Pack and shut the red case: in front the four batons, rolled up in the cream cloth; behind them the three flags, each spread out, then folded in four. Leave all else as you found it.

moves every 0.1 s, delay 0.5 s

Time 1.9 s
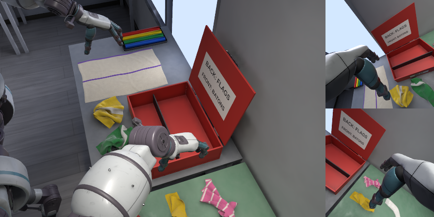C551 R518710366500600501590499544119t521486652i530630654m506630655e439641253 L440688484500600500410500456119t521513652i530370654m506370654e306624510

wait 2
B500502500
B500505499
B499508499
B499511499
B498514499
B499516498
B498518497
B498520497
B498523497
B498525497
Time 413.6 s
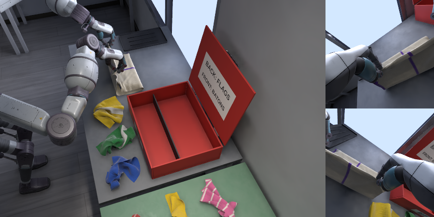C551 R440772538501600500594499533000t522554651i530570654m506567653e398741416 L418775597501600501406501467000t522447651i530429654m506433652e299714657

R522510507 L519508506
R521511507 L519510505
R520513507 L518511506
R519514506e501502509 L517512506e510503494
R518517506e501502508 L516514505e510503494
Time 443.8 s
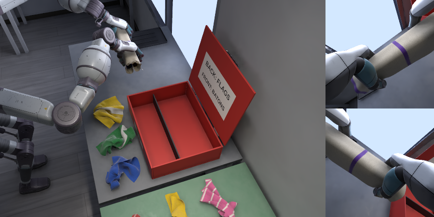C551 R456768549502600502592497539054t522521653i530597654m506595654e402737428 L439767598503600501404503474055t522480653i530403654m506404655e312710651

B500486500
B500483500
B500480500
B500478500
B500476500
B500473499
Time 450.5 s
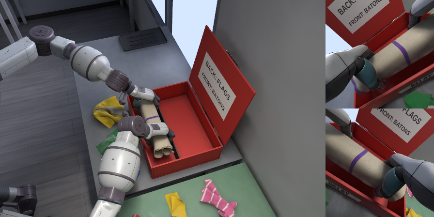C551 R497785428502600501592498539054t522521653i530597654m506595654e440745306 L480784477502600501403502474055t522480653i530403654m506405655e355718529

hold
L500499500500500500500
L499499500
hold
hold
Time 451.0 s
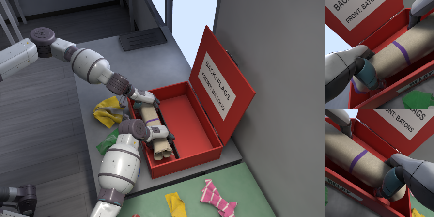C551 R497790428502600501592498539054t522521653i530597654m506595654e439747306 L480789477502600501403502474055t522480653i530403654m506405655e355720529

hold
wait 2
Lt501475495i500516498m500508498
Lt502473495i500518498m500509498
Li500518497
hold
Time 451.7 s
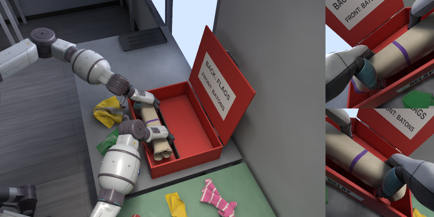C551 R497790428502600501592498539054t522521653i530597654m506595654e439747306 L480789477502600501403502474055t522480653i530403654m506405655e355720529

hold
R500500500i500488499
Rt500512499i500490500m500497500
R500500500500500500500t500504500i500496500m500501500
R500499500t500497500i500500501m500503500
Rt500497500i500501500
Rt499498500m500502500
Lt501473495m500508498
Li500517497m500507498
Rt499500500i500501500m500502500
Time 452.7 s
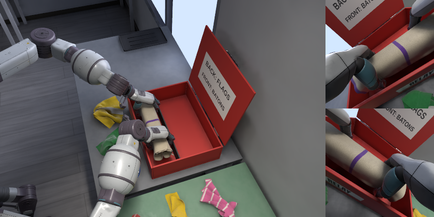C551 R497790428502600501592498539057t522520653i530598655m506596654e439747306 L480790477502600501403502474054t522479653i530404654m506405654e355720529

R500498500t500497500i500504500m500505500 Li499518498
Rt500497500 Lt502474494m500505499
Lt503474494i499519497
Rt500498500 Lm500502500
Li500520497m500502500
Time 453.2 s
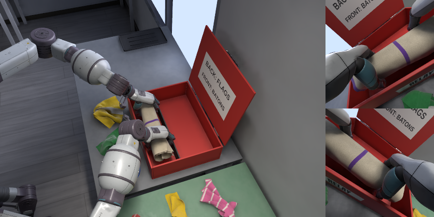C551 R497790428502600501592498539064t521515653i530600655m506599654e439747306 L480789477502600501403502474049t522477653i530406654m506410653e355720529

R499499500t500497499i500501500
R499496500t501493499i500504500m500504500 Lt503473494
R500494500t501491499i500505500m500505500 Li500520497
R500493500t501490500
R499492500t500493500i500499500m500499500 Lm500501500
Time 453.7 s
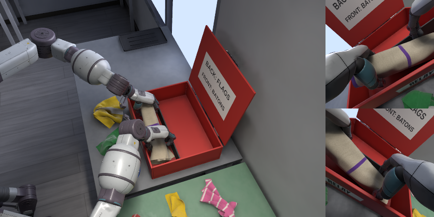C551 R497790428502600501592498539070t521513653i530603655m505603654e439747306 L480790477502600501403502474044t520475653i529406654m506416652e355720529

R498491500t500490500i500501500m500502500
R499490500t500486499i500505500m500505500
R499490500t500484499i500507500m500507500 Li499521497
R499490500t501486498
R499490500
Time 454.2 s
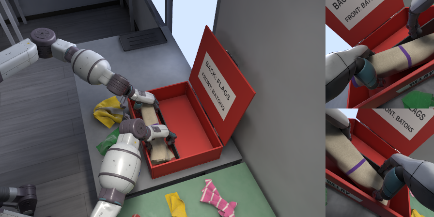C551 R498788428502600501592498539078t522510653i530608655m505608654e440746306 L480790477502600501403502474043t520475653i530406654m506417652e355720529

R499489500t501488498i500503500m500503500e503492500
R499485500 Lt504472494
R498480500
R498477500 Lm500501500
R498477500
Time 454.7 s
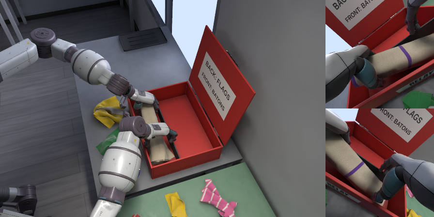C551 R498784428502600501592498539093t521501653i530614655m505614654e440745307 L480790477502600501403502474043t519475653i530406654m506417652e355720529

R500479500t500504501 Lm500502500
R500480499t500508501
R500481494t500508501
R499481488t499505501e501489489
R499483484 Li500521496
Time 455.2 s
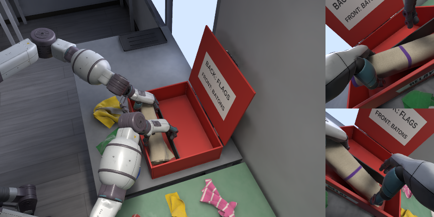C551 R498775428502600501592498539105t522491652i530616655m505616654e442740307 L480789477502600501403502474043t519475653i530406654m506417652e355720529

R499483483
R499485484
R499484484
R499484484
R499484484
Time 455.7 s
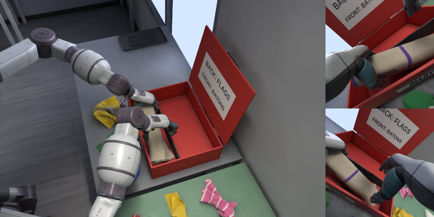C551 R498766425502600501592498539097t522499653i530616655m505616654e443736304 L480790477502600501403502474043t519475653i530406654m506418653e355720529

R499490489
R499496496
hold
hold
hold
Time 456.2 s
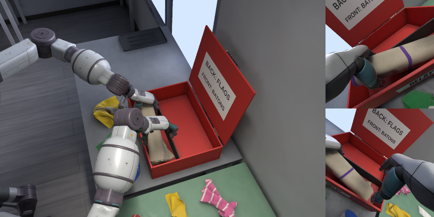C551 R497758417502600501592497539096t521500654i530616655m505616654e442733297 L480790477502600501403502474042t519475653i531407654m506418653e355720529

L500500499
L500502499t504478496i499516498m500498500
L500503500t503492499i499507500m500493501
L500503501t503499500i499503501m500492502
Lt503503500i499499500m500490502
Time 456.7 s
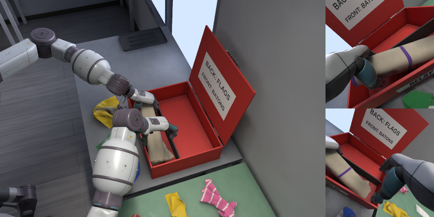C551 R497756415502600501592498539096t521500654i530616655m505616654e442732296 L480790477502600501403502474042t519475653i531407654m506418653e355720529

Lt503506500i499496500m500490501
Lt502506500i499494500m500491500
Lt501505500
hold
hold
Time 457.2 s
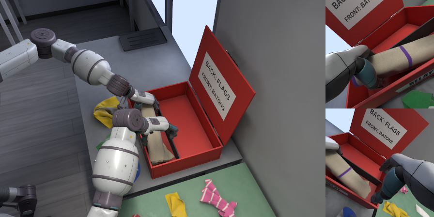C551 R497756415502600501592498539096t521500654i530616655m505616654e442732296 L480791477502600501403502474050t520478653i530405655m506411654e355721529

Lt500499500i501501500
Lt499498500i501502500
hold
Lt499501500i500499500m500498500
L500499499t500503500i500497499m500497500
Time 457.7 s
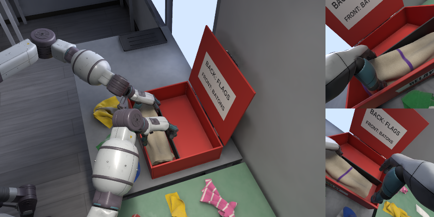C551 R497756415502600501592498539096t521500654i530616655m505616654e442732296 L480791477502600501403502474065t522485653i529399655m505400654e355721529

Li500497499m500497500
hold
Lm501498500
Lt500502500
Li500500501
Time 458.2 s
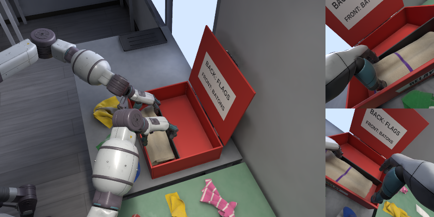C551 R497756415502600501592498539096t521500654i530616655m505616654e442732296 L480791477502600501403502474065t521484653i530399655m505399654e355721529

L500499500m500498500
Lt500503499i500499500m500497500
L500498500t500505500i500498500m500494500
L500498500t500506500m500494500
L500497500t500507500
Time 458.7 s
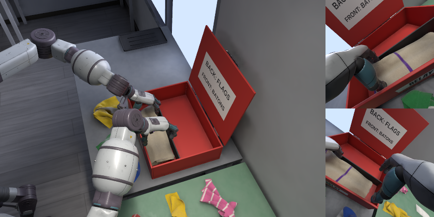C551 R497756415502600501592498539096t521500654i530616655m505616654e442732296 L480790477502600501403502474069t521486653i530396654m506398654e355721529

L499498500m500496500
L499498500t501506499
L499498500t501508499i500498500m499497500
L499496500t500511499i500496500m499495500
L499493499t500512499i500496500m499494500
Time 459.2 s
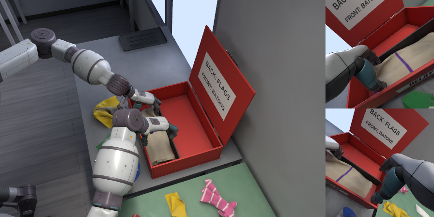C551 R497756415502600501592498539096t521500654i530616655m505616654e442732296 L480790477502600501403502474074t521488653i530394655m506393654e355720529

L499491499t500513499
L499490499
L499487499t500516499i500497500m500495501e500492501
L498484499t500516498m501499500e500490501
L499483499m501501500
